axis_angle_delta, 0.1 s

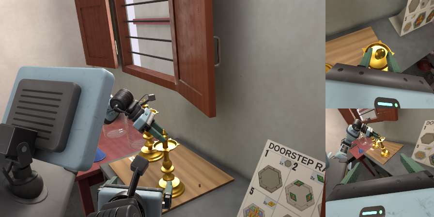R 405 -57 361, 20 94 -28, 96 -24 -11, 110. L 502 400 251, 67 -19 -72, -27 -96 0, 41. Base. Camera 420 -587 718, 9 94 -34, 99 -12 -9

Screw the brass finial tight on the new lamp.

left position: 0.0 0.0 0.0; rotation: 0.16 0.70 0.70 3.6
base: 0.0 0.0 0.0
